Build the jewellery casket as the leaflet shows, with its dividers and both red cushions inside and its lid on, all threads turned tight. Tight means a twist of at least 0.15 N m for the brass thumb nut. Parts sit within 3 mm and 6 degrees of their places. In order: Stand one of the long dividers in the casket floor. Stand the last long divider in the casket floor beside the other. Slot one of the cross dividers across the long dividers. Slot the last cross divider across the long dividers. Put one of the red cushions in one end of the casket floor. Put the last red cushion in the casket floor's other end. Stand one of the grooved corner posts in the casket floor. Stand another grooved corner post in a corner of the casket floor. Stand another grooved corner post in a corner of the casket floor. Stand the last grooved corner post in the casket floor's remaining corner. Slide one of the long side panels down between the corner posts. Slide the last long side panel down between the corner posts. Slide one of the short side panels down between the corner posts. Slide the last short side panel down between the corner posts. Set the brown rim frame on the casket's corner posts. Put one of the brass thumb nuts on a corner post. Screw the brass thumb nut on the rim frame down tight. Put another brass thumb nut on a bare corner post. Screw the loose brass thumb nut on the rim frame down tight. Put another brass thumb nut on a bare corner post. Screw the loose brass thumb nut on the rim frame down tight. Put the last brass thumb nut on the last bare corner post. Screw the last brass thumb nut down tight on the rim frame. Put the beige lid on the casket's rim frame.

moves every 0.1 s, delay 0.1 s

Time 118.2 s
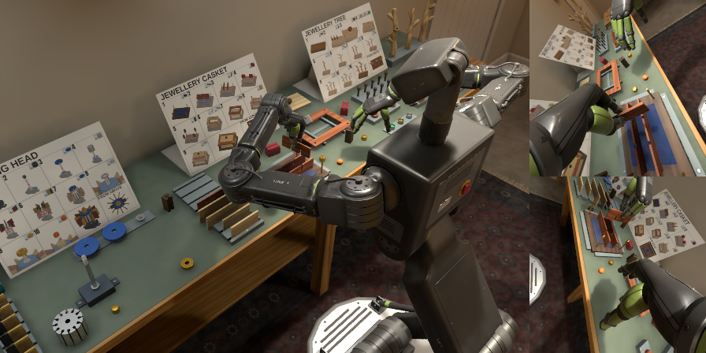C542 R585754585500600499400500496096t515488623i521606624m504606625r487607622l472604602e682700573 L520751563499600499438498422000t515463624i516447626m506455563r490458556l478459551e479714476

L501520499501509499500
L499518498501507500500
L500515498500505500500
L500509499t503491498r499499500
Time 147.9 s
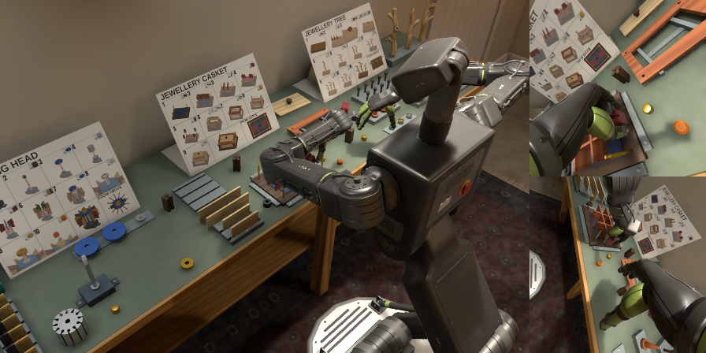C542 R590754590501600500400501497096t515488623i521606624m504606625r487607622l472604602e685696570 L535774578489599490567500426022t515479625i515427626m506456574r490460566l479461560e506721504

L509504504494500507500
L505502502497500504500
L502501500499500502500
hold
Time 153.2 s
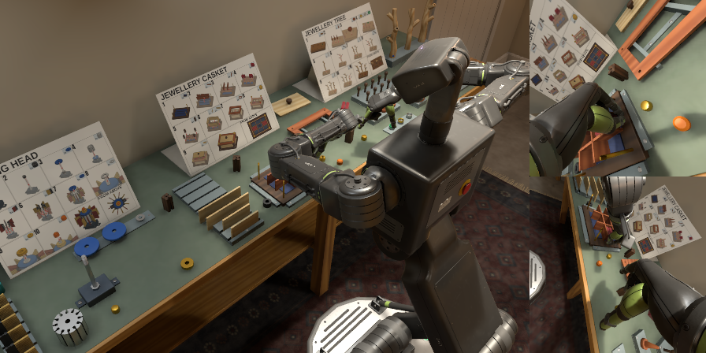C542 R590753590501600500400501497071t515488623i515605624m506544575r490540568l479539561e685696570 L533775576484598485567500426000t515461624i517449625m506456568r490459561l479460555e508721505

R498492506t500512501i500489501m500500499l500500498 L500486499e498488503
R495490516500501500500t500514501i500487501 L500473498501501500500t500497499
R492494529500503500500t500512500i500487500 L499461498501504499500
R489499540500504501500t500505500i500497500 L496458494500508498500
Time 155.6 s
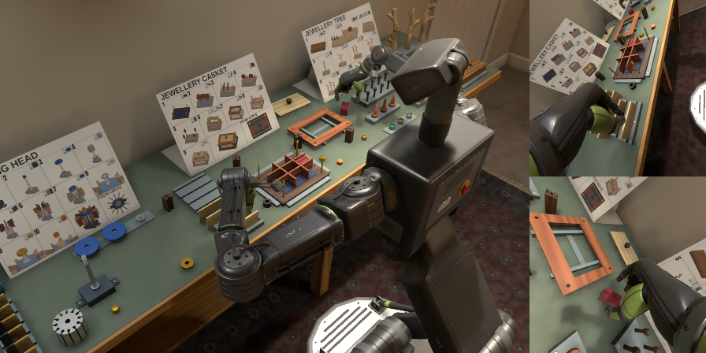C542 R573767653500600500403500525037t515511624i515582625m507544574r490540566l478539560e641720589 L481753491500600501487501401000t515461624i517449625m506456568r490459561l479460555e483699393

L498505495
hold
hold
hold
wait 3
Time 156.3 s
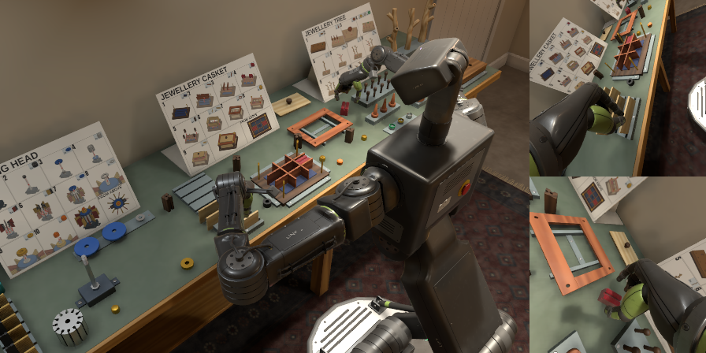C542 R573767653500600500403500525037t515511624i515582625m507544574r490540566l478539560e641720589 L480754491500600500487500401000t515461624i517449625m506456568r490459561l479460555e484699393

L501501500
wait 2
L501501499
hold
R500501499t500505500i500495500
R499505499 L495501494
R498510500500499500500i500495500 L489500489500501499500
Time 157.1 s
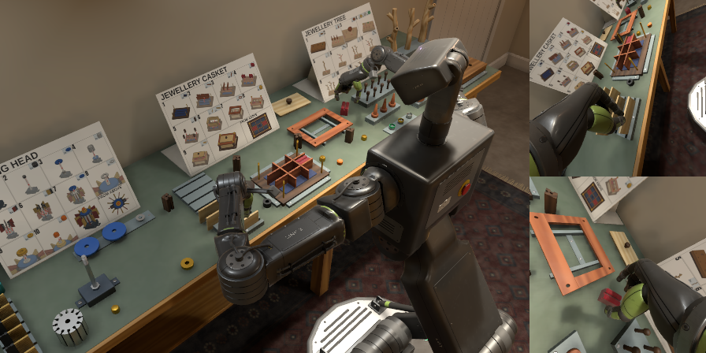C542 R573768653500600500403500525032t515515625i515579625m507544574r490540566l478539560e640721589 L480754490500600500487500401000t515461624i517449625m506456568r490459561l479460555e484698392

R498514500t500504500i500495500 L486500488
R498517499t500504500i500495500 L488500490
R499517499t500504500i500495500 L493501493
R500515500t500504500i500495500
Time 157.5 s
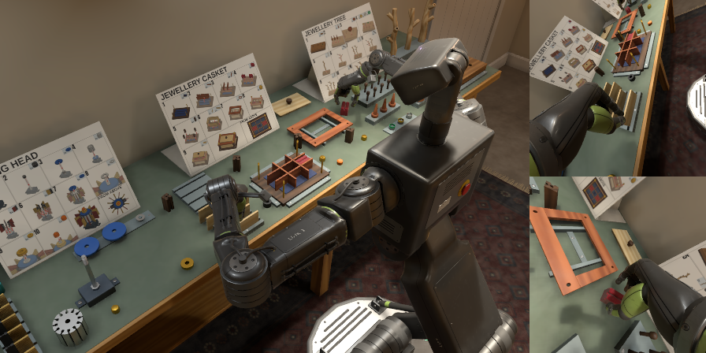C542 R572773653500600500403500524025t515519625i516574625m507544574r490540566l478539560e638723589 L475754486501600500486500401000t515461624i517449625m506456568r490459561l479460555e486697390

R501513500t500504500i500495500
R501510499t500504500i500495500
R501505499t500505500i500495500
Rt500505500i500495500
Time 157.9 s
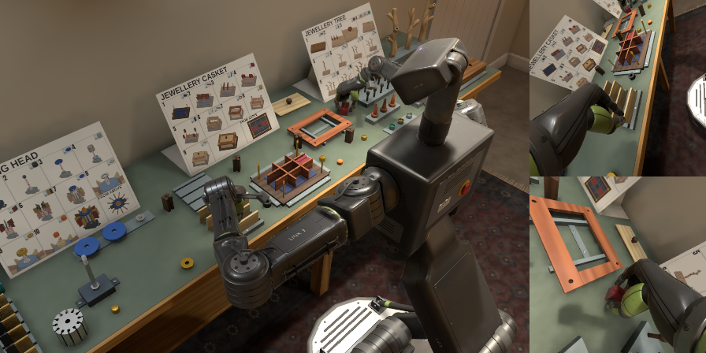C542 R572778653500600500403500524018t515523625i516568625m507544574r490540566l478539560e637725588 L475754486501600500486500401000t515461624i517449625m506456568r490459561l479460555e486697390

Rt499502500i499500500
Rt500504499i500496499m500500499r500500499l500500499
Rt501508498i501491498m500500497r500500497l501500497
R500500500t501508498
R500491500t500509498i501490498m500500497r500500497l501501497
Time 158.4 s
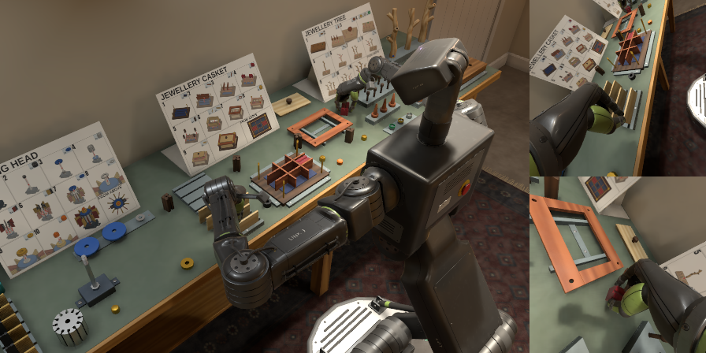C542 R572778653500600500403500524015t515525624i515566626m507544572r490540564l479539557e637725588 L475754486501600500486500401000t515461624i517449625m506456568r490459561l479460555e486697390

R500479499t500510498m500500497r500500497l501500497
R501465499m500500497r500500497l500500498
R501455499m500500497r500500497l500500498
R500448499e505476506
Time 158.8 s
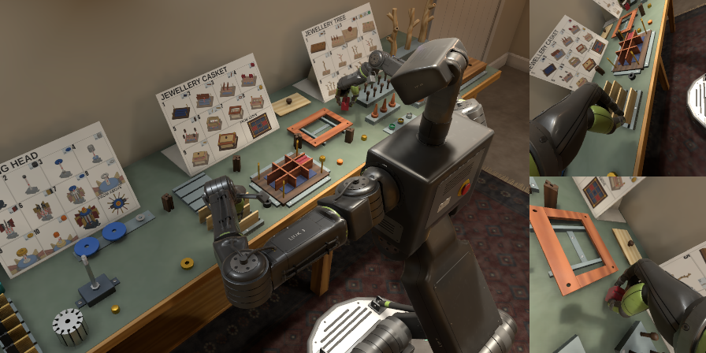C542 R572767653500600500403500524015t515525624i515566626m507544569r490540561l479539555e640720589 L475754486501600500486500401000t515461624i517449625m506456568r490459561l479460555e486697390

R498448496499501500500m500500497r500501497l500501498e503475506
R489463482499503500500
R477482466500505500500m500500497r500501498l500501498
R471495456500506500500
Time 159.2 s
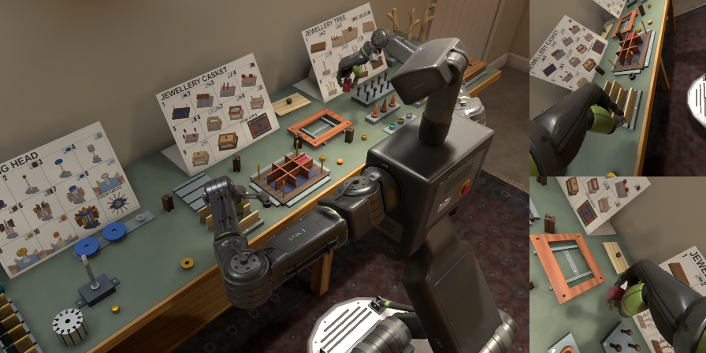C542 R568749648500600500404500527015t515525624i515566626m507544566r490541558l479541553e644714590 L475754486501600500486500401000t515461624i517449625m506456568r490459561l479460555e486697390

R469498453499506500500m500501498r500501499l500501499
R469500453499506500500
R468501453499506500500
R468501453499507500500r499501499
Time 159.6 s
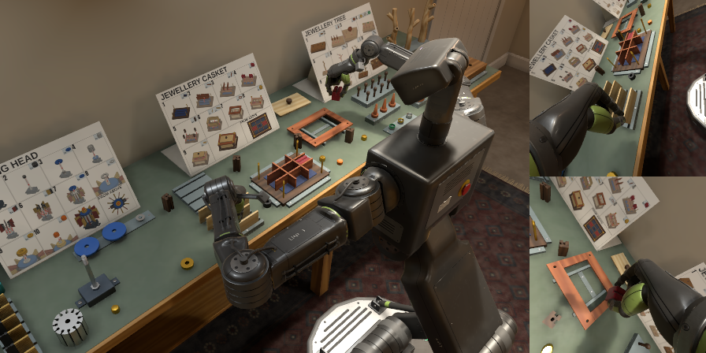C542 R554748626501600500407501537015t515525624i515566626m507545563r490542557l478542551e644716590 L475754486501600500486500401000t515461624i517449625m506456568r490459561l479460555e486697390

R469501453499507500500
R469501453499506500500e480502503
R470501453499506500500
R470500453499506500500 L501500500
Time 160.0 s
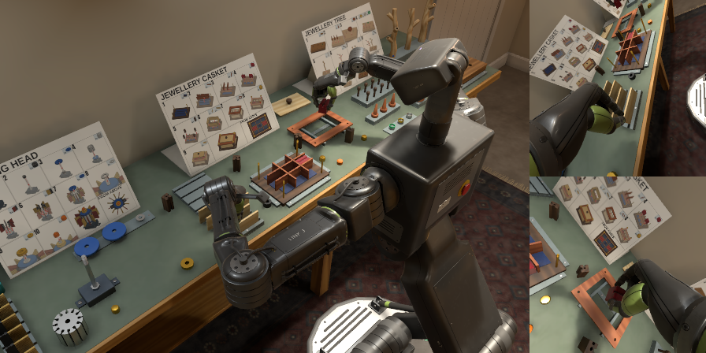C542 R542748608501600499411501545015t515525624i515566626m507545563r490542556l478542551e636718590 L475754486501600500486500401000t515461624i517449625m506456568r490459561l479460555e486698390

R469500453499506500500
R469501454500506500500
R470501453500507500500
R470501453500507500500
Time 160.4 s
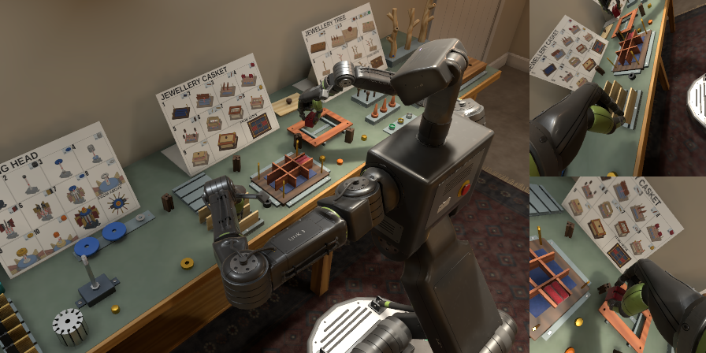C542 R527748585501600499416501555015t515525624i515566626m507545563r490542556l478542551e619721589 L475754486501600500486500401000t515461624i517449625m506456568r490459561l479460555e486698390

R470500454500506500500
R470501453499506499500e451498487
R470501454499506499500
R470500454500506500500
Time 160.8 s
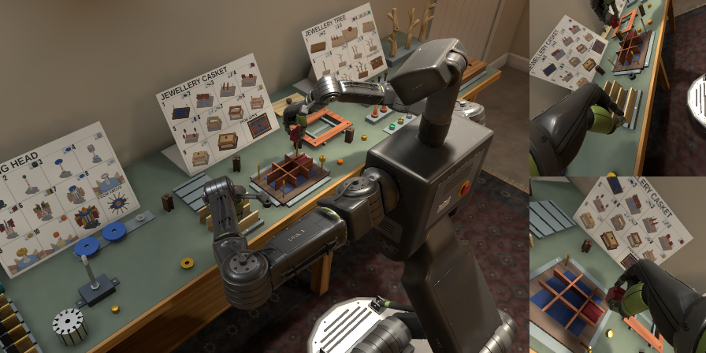C542 R513748565501600498422502562015t515525624i515566626m507545563r490542556l478542551e599722583 L475754486501600500486500401000t515461624i517449625m506456568r490459561l479460555e486697390

R470501454500507500500
R470501453500507500500e453491474
R472503455500506500500e456483474
R481515468500505500500e471493479
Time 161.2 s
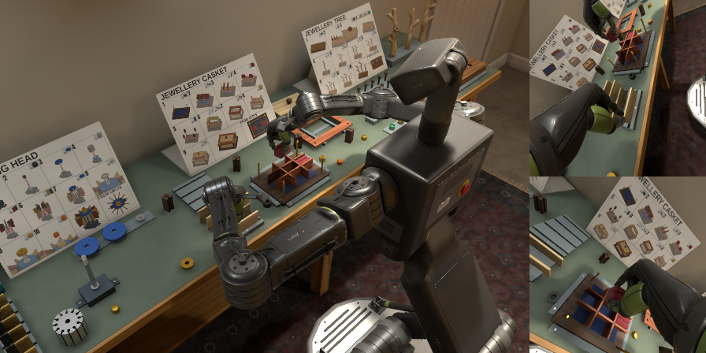C542 R502748547501600498428502569015t515525624i515566626m507545563r490542556l478542551e579719572 L475754486501600500486500401000t515461624i517449625m506456568r490459561l479460555e486698390

R491529483500505501500
R498531495500504501500
R501524500
R501513500500501500500
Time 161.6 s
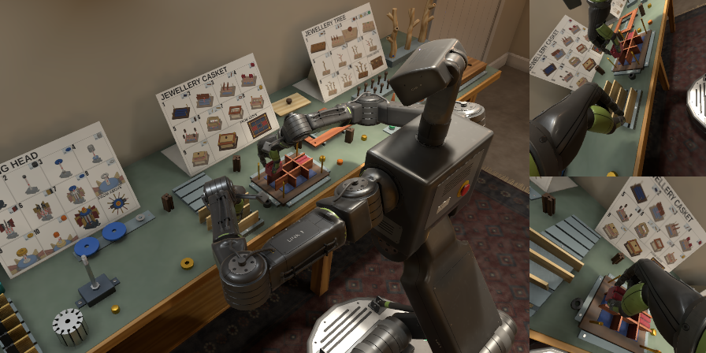C542 R497758541501600498432502574015t515525624i515566626m507545563r490542556l478542551e576724568 L475754486501600500486500401000t515461624i517449625m506456568r490459561l479460555e486698390

hold
hold
hold
hold
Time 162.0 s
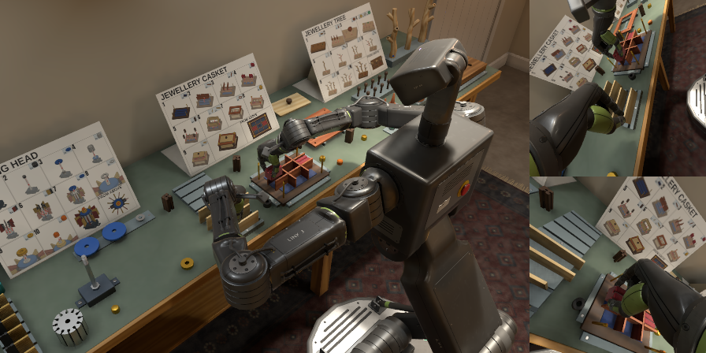C542 R497760540501600498433502574015t515525624i515566626m507545563r490542556l478542551e576724567 L475754486501600500486500401000t515461624i517449625m506456568r490459561l479460555e486698390

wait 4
R502501500
R503501501
hold
hold
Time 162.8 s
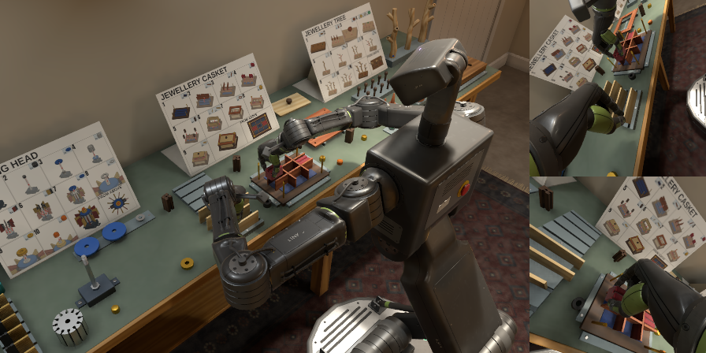C542 R498760541501600498433502574015t515525624i515566626m507545563r490542556l478542551e577725568 L475754486501600500486500401000t515461624i517449625m506456568r490459561l479460555e486698390

hold
R501501500
R500503501503502500500
R500505502505503499500
R501505501
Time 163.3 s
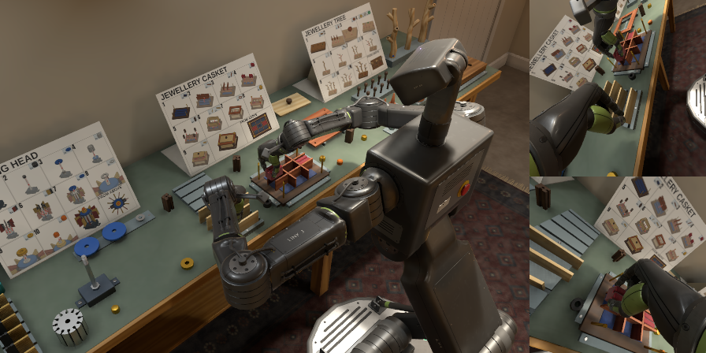C542 R497762541502600502435500576015t515525624i515566626m507545563r490542556l478542551e575725567 L475754486501600500486500401000t515461624i517449625m506456568r490459561l479460555e486698390

R502505501502501500500
R502505501
R502506500
R501506500
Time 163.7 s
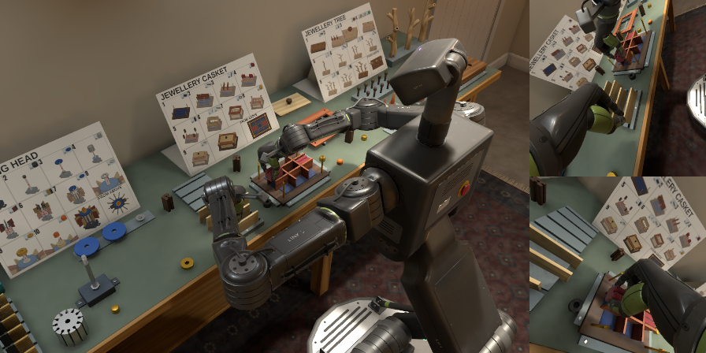C542 R497763542502600504435499576015t515525624i515566626m507545563r490542556l478542551e575725566 L475754486501600500486500401000t515461624i517449625m506456568r490459561l479460555e486698390

R501506500
R501506500
R501506500
R501506500
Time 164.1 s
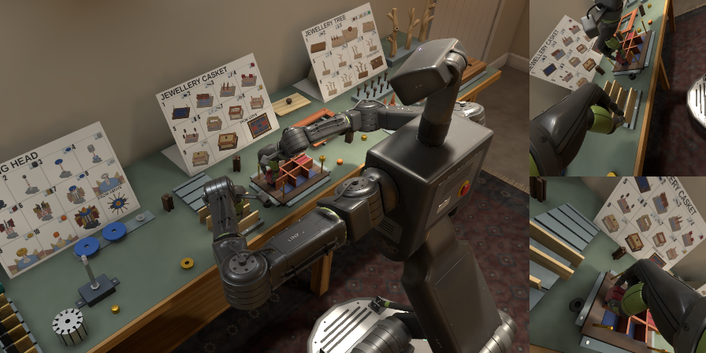C542 R497766542502600504435499576015t515525624i515566626m507545563r490542556l478542551e576727566 L475754486501600500486500401000t515461624i517449625m506456568r490459561l479460555e486698390

R502506500
R502506500
R501506500
R501506500
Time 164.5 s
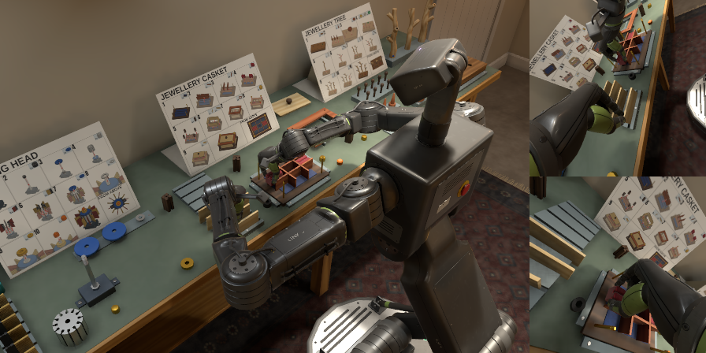C542 R497768542502600504435499576015t515525624i515566626m507545563r490542556l478542551e576728566 L475754486501600500486500401000t515461624i517449625m506456568r490459561l479460555e486698390

R501506499
R502506500
R501506500
R501506500
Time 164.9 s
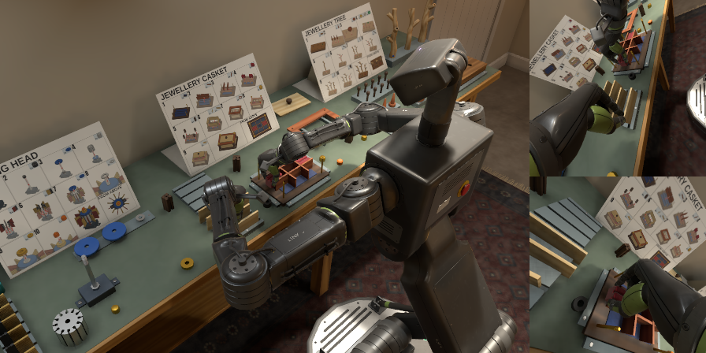C542 R497771542502600503435499576015t515525624i515566626m507545563r490542556l478542551e577729565 L475754486501600500486500401000t515461624i517449625m506456568r490459561l479460555e486698390

R501506500
R502506500
R502506500
hold
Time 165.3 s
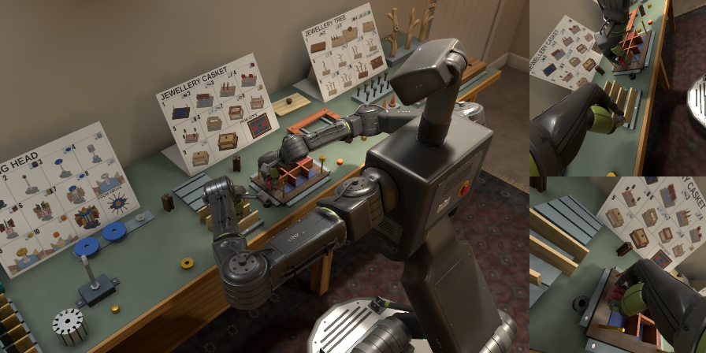C542 R497773541502600503435499576015t515525624i515565626m507545563r490542556l478542551e577730565 L475754486501600500486500401000t515461624i517449625m506456568r490459561l479460555e486698390

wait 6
Rt500505499i501495498
Rt500501500i500499500
Rt500498500i500502500
Rt500496500i500504500
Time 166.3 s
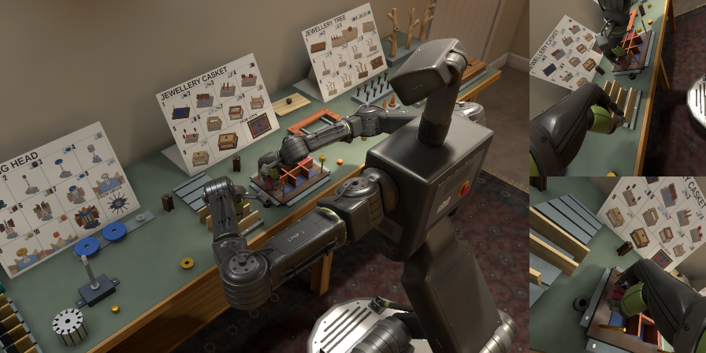C542 R497773541502600504435499576017t515524625i515567626m507545563r490542556l478542551e577730565 L475754486501600500486500401000t515461624i517449625m506456568r490459561l479460555e486698390

Rt500494500i500508500m500500502r500499502l500499501
R501501500m500499506r500500504l501498503
Rt500499500i500503500m500498507r500499503l500499503
Rt500501500m499499507r500499506l501499505
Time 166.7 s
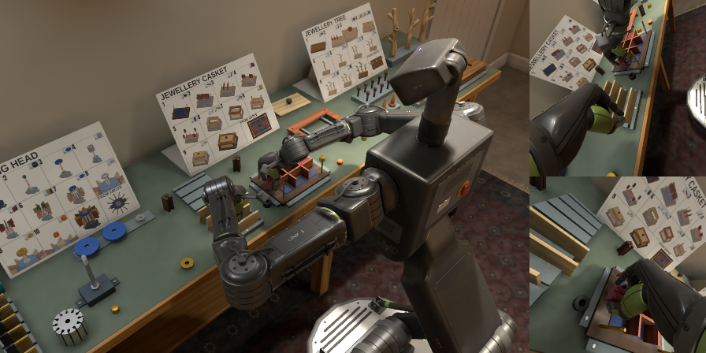C542 R498773542502600503435499576024t515519625i515574626m507543570r490541560l478540554e577730565 L475754486501600500486500401000t515461624i517449625m506456568r490459561l479460555e486698390

Rt500502500m499500505
Ri500499500r500499505l501499504
Rm500500502r500500502l500500502
Rr500500502l500500502
hold
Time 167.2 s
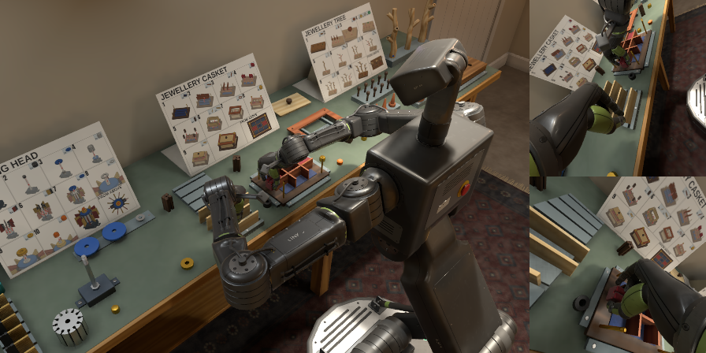C542 R497773542502600503435499576023t515521625i515573626m506543574r490540565l478539559e577730565 L475754486501600500486500401000t515461624i517449625m506456568r490459561l479460555e486698390

R500501499500500499500e495493499 Lt500496499
R497502496502499497500e489488496
R495503494504499495500e483486491
R493504492505499493500e480486486
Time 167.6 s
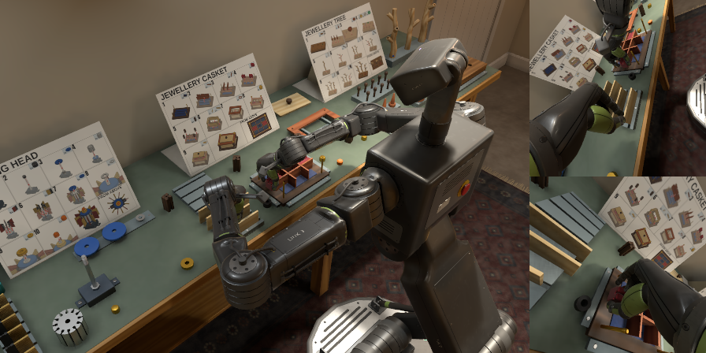C542 R496774540506600506434499576022t515521625i515573626m506543574r490540566l479539560e573727563 L475754486501600500486500401000t515461624i517449625m506456568r490459561l479460555e486698390

R494504492505499493500e482489484
R496504494504499494500e486493486
R498503497503499496500
R499501499
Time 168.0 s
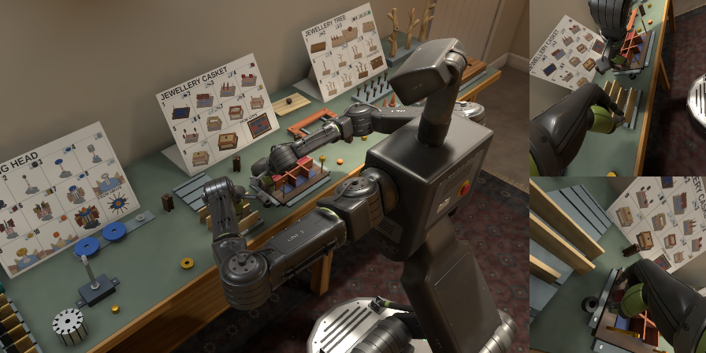C542 R494776538515598513433501575022t515521625i515573626m506543574r490540566l479539560e567724557 L475754486501600500486500401000t515461624i517449625m506456568r490459561l479460555e486698390

hold
hold
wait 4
Rt500505500i500494500 Lt500497498
hold
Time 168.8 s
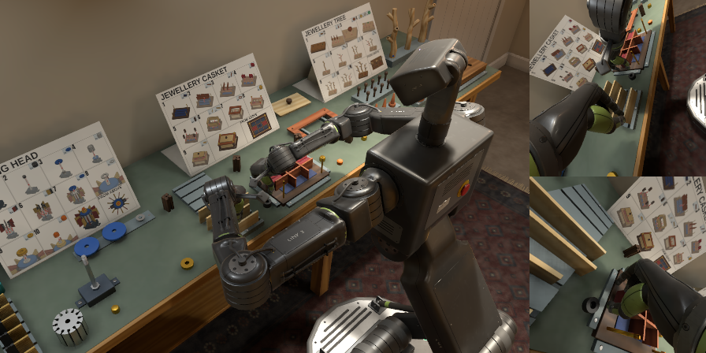C542 R494775538515598513433501574021t515522625i515572626m506543574r490540566l479539560e567724557 L475754486501600500486500401000t515461624i517449625m506456568r490459561l479460555e486698390

Rt500505500i500494500
Rt500505500i500494500
Rt500505500i500494500
Rt500505500i500494500
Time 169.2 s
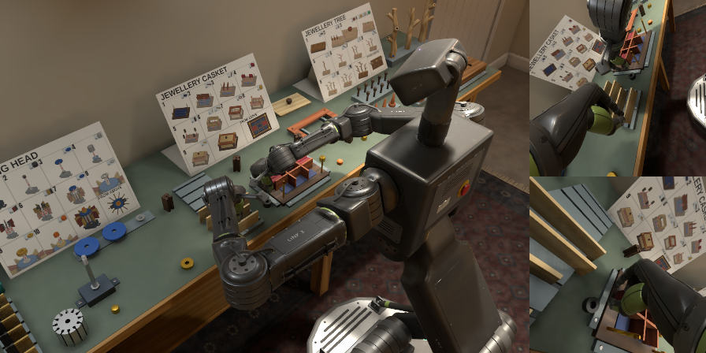C542 R494775538515598513433501574010t515528625i515564626m506543574r490540566l479539560e567724557 L475754486501600500486500401000t515461623i517449625m506456568r490459561l479460555e486698390

Rt500505500i501493500
Rt500505500i501493500
Rt500505500i501493500
Rt500505500i501493500
